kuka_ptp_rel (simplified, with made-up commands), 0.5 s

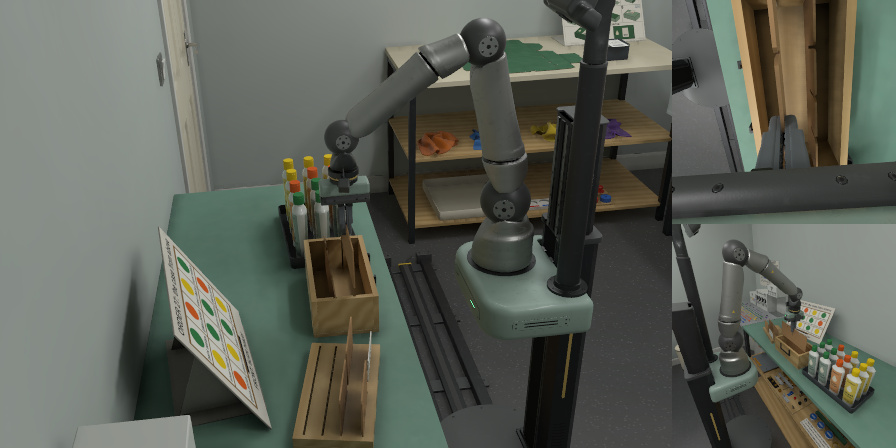R joints 20 5 21 122 1 53 -90, 420 7 198, 0 5 -100, 100 -1 0, 2. Torso joints 503. Base. Camera 582 1543 1032, -8 -88 -47, -99 11 -4

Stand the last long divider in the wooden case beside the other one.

PTP_REL {A1 0.04, A2 1.18, A3 -0.28, A4 0.93, A5 -0.47, A6 -2.03, A7 -0.04}
GRIP(0.2)
